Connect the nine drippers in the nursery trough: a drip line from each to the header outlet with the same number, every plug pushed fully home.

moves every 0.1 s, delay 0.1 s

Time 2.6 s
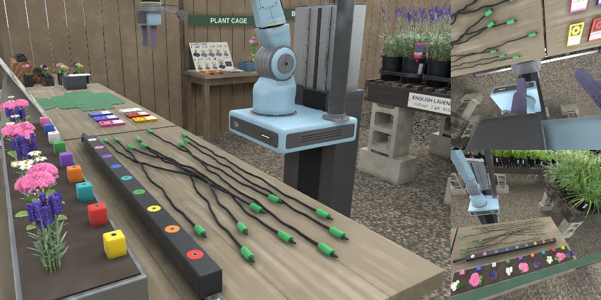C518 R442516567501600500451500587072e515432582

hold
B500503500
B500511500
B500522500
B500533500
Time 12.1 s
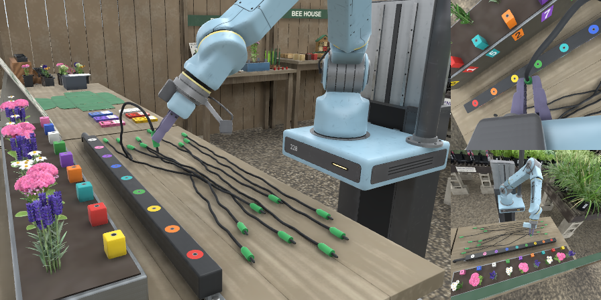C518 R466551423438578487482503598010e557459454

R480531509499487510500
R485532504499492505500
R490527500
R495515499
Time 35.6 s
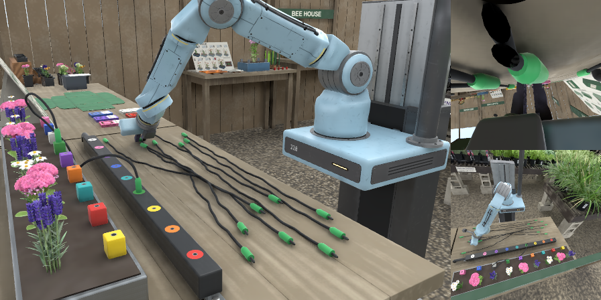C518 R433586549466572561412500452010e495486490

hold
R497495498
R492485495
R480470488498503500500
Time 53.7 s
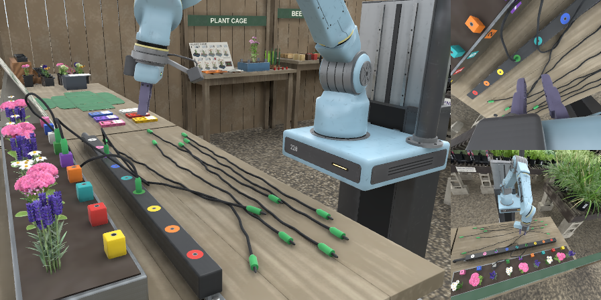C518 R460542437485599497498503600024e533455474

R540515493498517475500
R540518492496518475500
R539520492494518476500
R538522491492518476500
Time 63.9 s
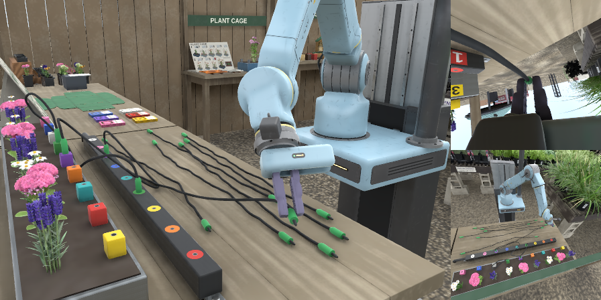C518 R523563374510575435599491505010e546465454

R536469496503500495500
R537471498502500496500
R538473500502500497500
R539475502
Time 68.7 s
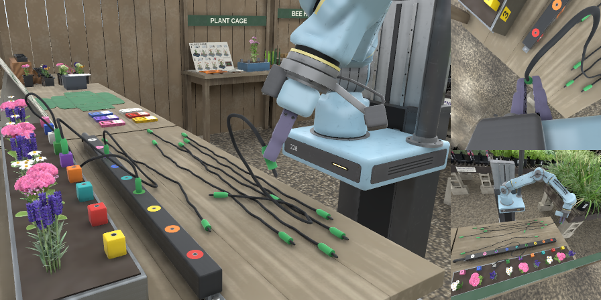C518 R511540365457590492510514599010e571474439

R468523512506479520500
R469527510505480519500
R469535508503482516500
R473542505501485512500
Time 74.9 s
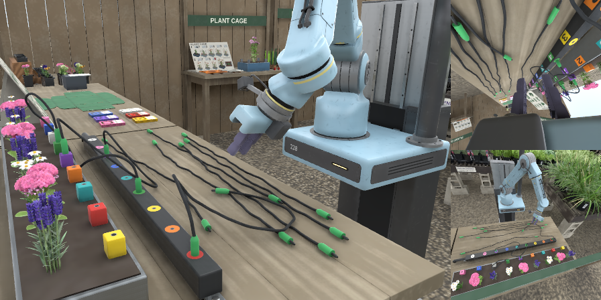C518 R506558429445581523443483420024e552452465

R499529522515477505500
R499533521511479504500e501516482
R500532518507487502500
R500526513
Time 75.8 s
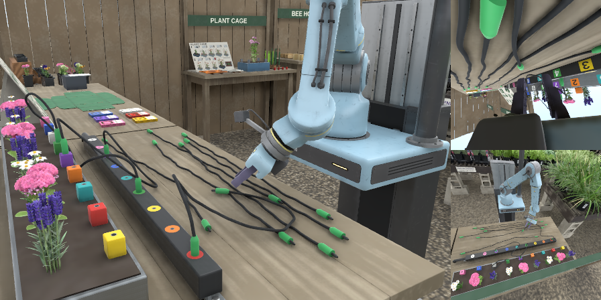C518 R505577441433572519473500404024e552462454

hold
R500499500
hold
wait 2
R494504506500502500492
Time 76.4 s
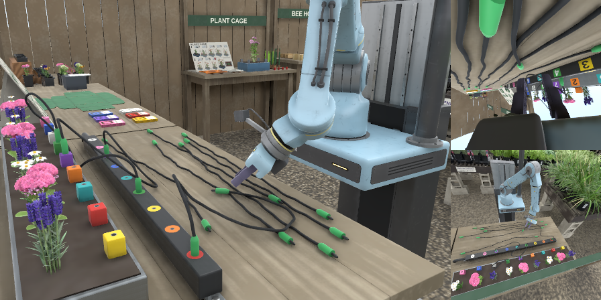C518 R505576441433572519473500404024e552462454

R488508512500505500500
R484513515500506500500
R485515515500506500500
R489515510
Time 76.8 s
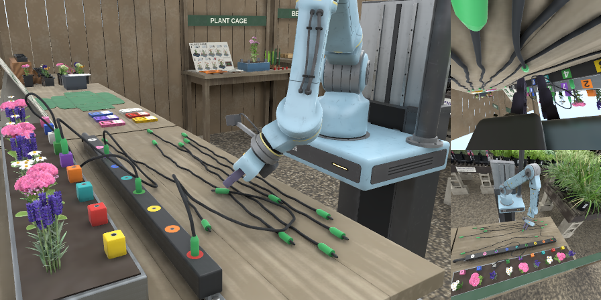C518 R500581446434572524466500406016e548464453

R495511503
R497506496
R496502491
R498502493
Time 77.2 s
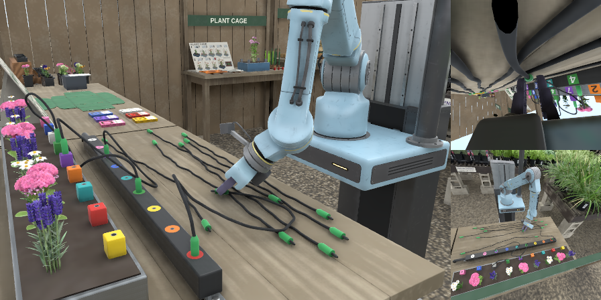C518 R497585447435572525465500406016e545468451

R500503497
R500503500
R500503500
R500503500
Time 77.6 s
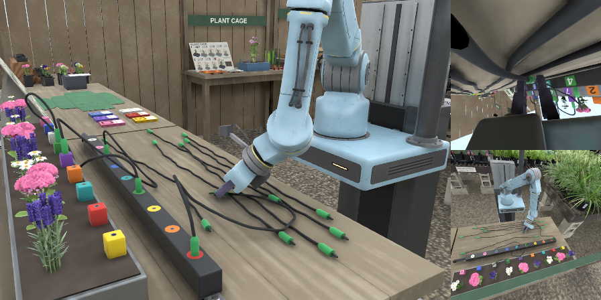C518 R497585445435572525465500406016e545470450

hold
R500502500500500499484
hold
hold
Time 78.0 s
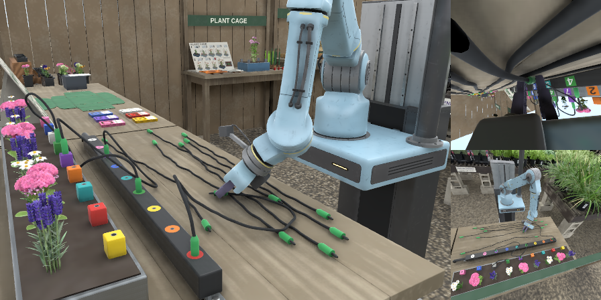C518 R497586445435572525465501407012e545470450

hold
hold
hold
hold
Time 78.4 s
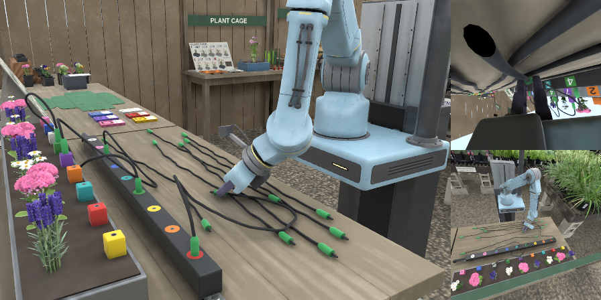C518 R497586445435572525465501407010e545470450

hold
R500494500
R499484499499501499500
R498467497497507495500
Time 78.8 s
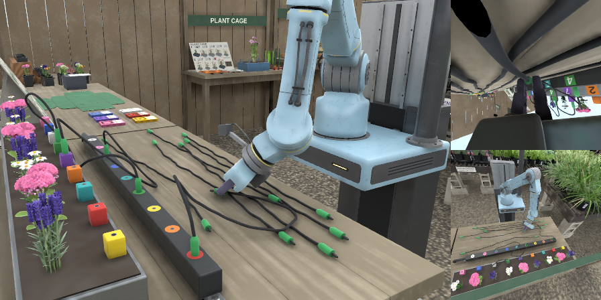C518 R497584445435572525464500407010e545469451

R498453494495513490500
R498449493492517486500
R498452492490520484500
R497454491489521484500
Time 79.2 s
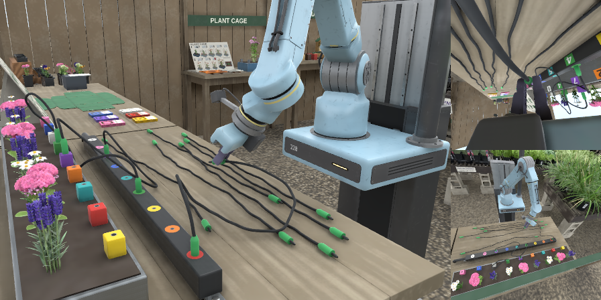C518 R496564442453584529446499416010e543455465

R497457490488521485500
R496461486486522486500
R493463482484522486500
R490468478483522488500
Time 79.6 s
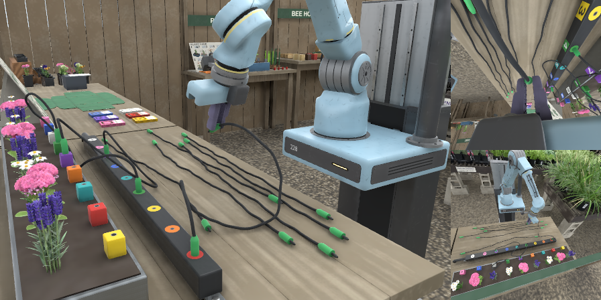C518 R495546437482596522422499438010e539448480

R487473474483522490500
R484480469483522491500
R482486466482521493500
R480491464481521495500
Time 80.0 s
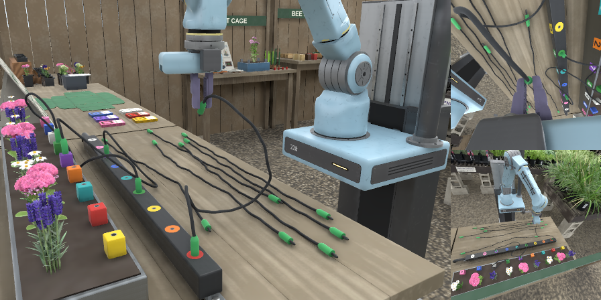C518 R488535424501600499405500467010e533449485

R478494463480522496500
R477498462480522498500
R476499461479522500500
R475499460479522501500
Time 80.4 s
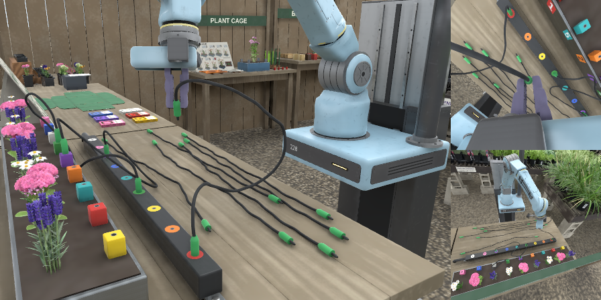C518 R479533408500595469400500500010e526453485

R473501460480522503500
R472504457480522505500
R471507456480522506500
R470517456483520507500
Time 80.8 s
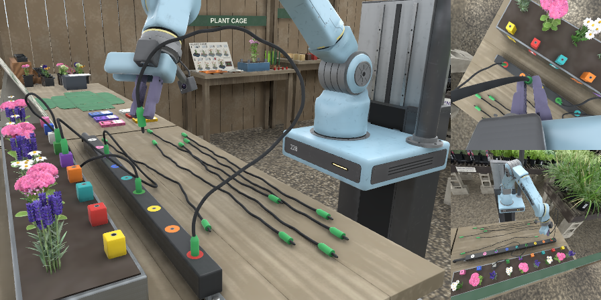C518 R467534390482582445405500532010e523459480

R471527457487516507500
R479530465492510505500
R487527479497504502500
R495516490
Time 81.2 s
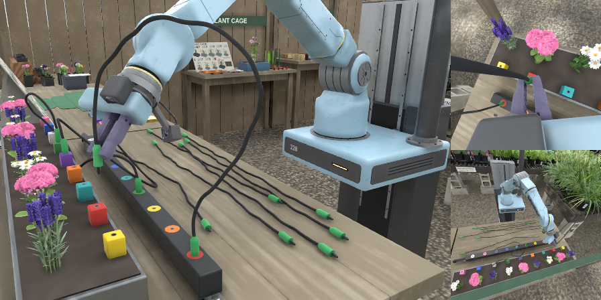C518 R457544374465570438413500550010e520472466

R499508496
hold
R500501501
hold
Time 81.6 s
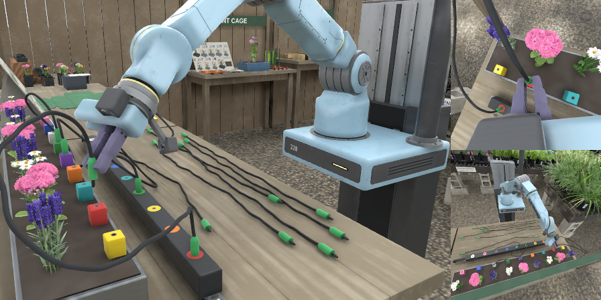C518 R456547372464570438414500550010e519476463

hold
hold
hold
hold
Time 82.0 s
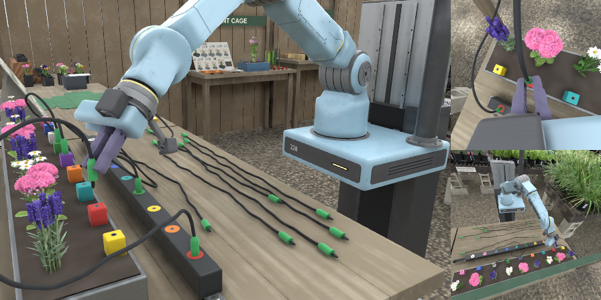C518 R456547372464570438413500550010e519477463

hold
hold
hold
hold
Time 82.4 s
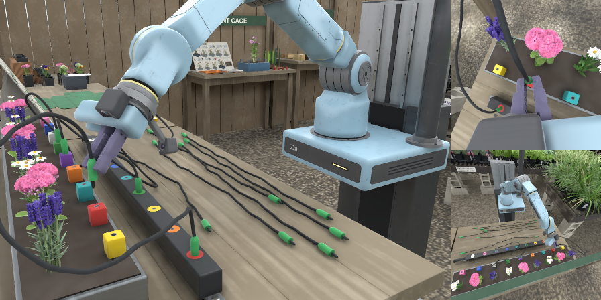C518 R456547372464570438413500550010e519477463

hold
hold
hold
hold
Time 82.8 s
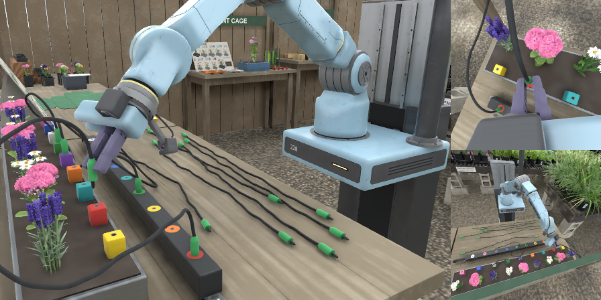C518 R456547372464570438413500550010e519477463

hold
R501507500502500498500
R501514500505500496500
R500514499
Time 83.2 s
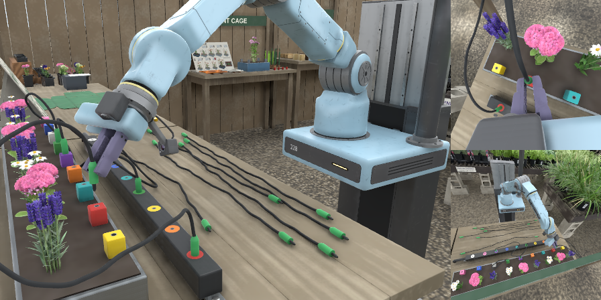C518 R456549372466572440413501550010e519477463

R500511499501500499500
R500511500
R500512500
R500511500
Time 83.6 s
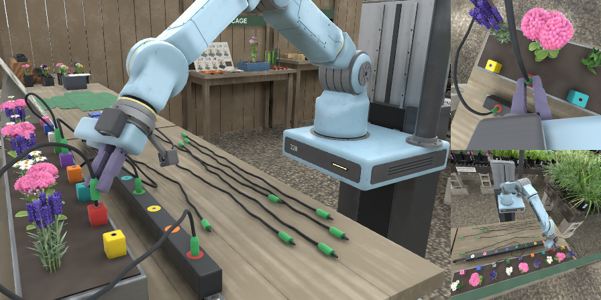C518 R456555372467574441413501550010e518481461

R500515501502500499500
R501521501504500497500
R501525501504500497500
R501527501504500496500
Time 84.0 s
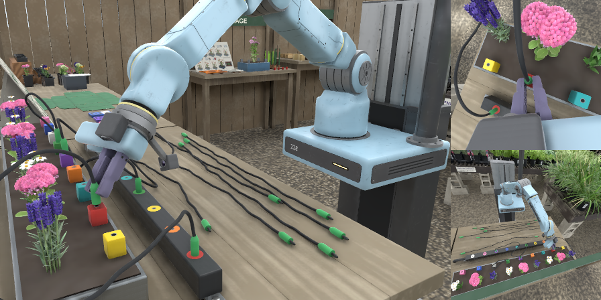C518 R456556372466574442413500550010e518482460

R501527501505500496500
R501524502
R501523502
R501517501502500496500
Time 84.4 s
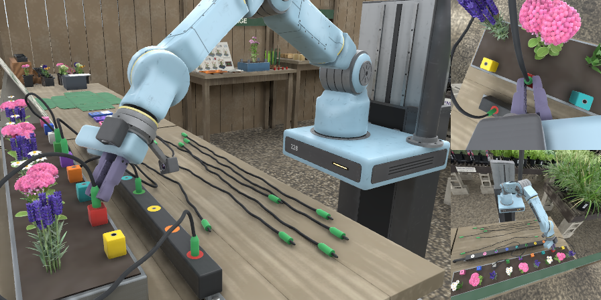C518 R456557372466574442413500550010e518483459

R500510501501500497500
R500503500500500498500
R500498500499501499500
R500497500
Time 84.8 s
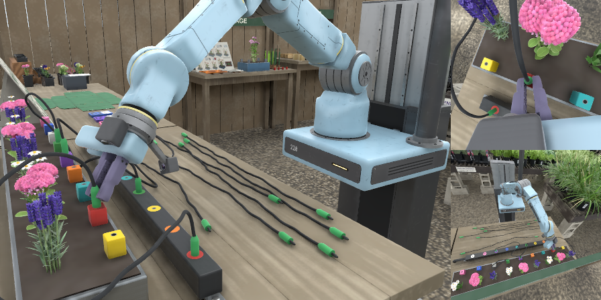C518 R456557372467574442413501550010e518482460

hold
hold
R500498500500500500513
hold
R501499500
